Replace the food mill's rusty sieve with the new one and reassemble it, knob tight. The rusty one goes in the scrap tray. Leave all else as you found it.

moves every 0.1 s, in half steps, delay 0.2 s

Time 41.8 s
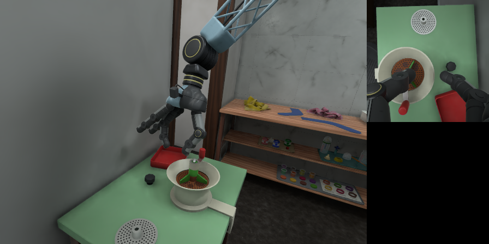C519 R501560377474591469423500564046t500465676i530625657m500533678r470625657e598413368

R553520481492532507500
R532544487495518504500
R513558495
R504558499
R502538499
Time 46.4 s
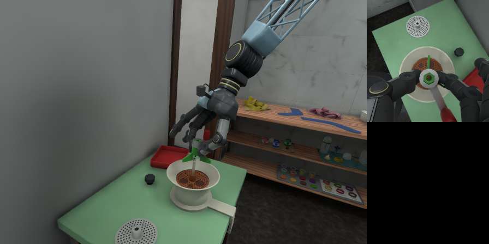C519 R516557375459588475448500585019t500478675i530594676m500520677r470595676e613407366

R575522569503548497500
R572546568504552494500
R562568559504548494500
R552584548502538495500
R540594536503526497500
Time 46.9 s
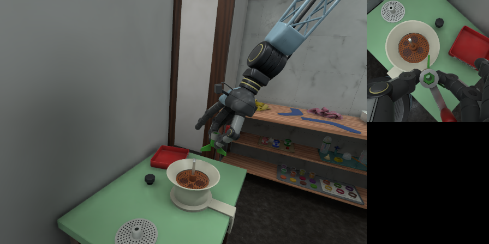C519 R532563391456589494484499599019t500478675i530594676m500520677r470595676e620405366

R527592526501512497500
R517584515
R507574508
R504564505
R501548502
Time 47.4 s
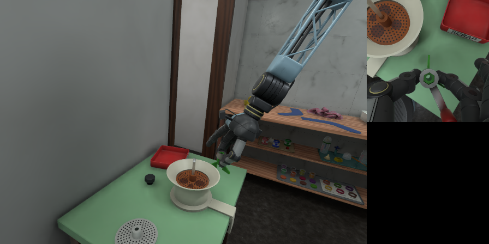C519 R539585398457590499495499600019t500478675i530594676m500520677r470595676e624421393

R500536500
R500518500
hold
hold
R499502498
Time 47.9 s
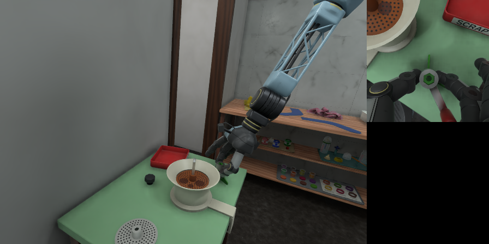C519 R539593398457590499495498600019t500478675i530594676m500520677r470595676e626429402

hold
Rt500516494m500474489
Rt500501500m500497500
Rt500499500m500500501
Rm500500499
Rt500499499m500500499
R500502500
Rt500496500m500503500
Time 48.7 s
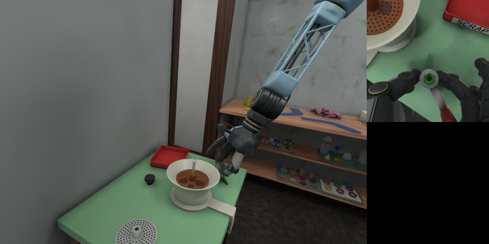C519 R539593398457590499495498600024t500476675i530594676m500523677r470595676e626429402

Rt500490501i500514493m500508501r500514493
Rt500490501i500517491m500509501r500520489
Rt500494501i500520488m500505501r500520488
Ri500518488m500502500r500515489
Rr500510492
R500492500i500508494r500507494
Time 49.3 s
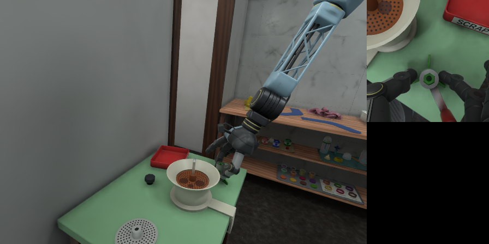C519 R539593398457590499495498600041t500467676i530613666m500531678r470615665e626430403

R500472500
R500450500i500502498
R499434498
R493428492500502500500r500501499
R479426478501506502500i500503497
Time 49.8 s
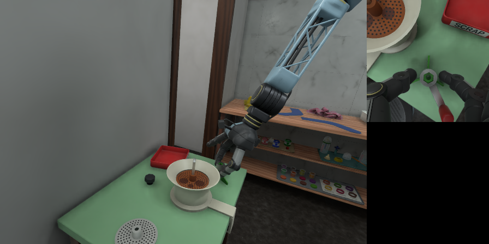C519 R539586398457590499495498600041t500467676i530623659m500531678r470624658e625421393

R463428461501508502500
R449430447501514504500
R439434438504518505500
R437442434504520505500
R436450435504518505500
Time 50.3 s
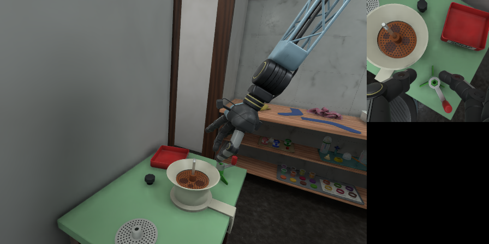C519 R531568390455589504503498600041t500467676i530622659m500531678r470625657e619406369

R433460434502516506500e468482431
R440478440501512504500e476496471
R456504455501508502500e482516524
R472530472e481532566
R487556490e476548591
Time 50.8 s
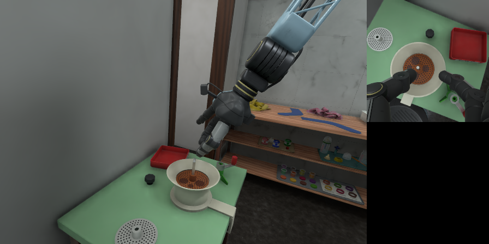C519 R516559374453588512517495598041t500467676i530622659m500531678r470625657e612403356

R497566497501500502500e470556594
R499562498
R499544498
R500522500
hold
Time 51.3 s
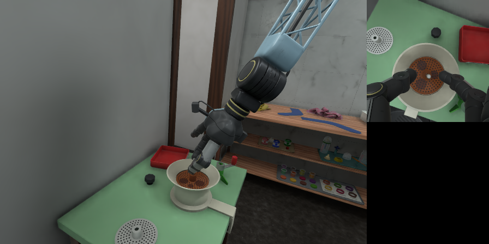C519 R513572371453587513518495598041t500467676i530622659m500531678r470625657e606415376

hold
hold
hold
hold
R502514499t500502500i500503497m500497500
R503528501t500505500m500495500
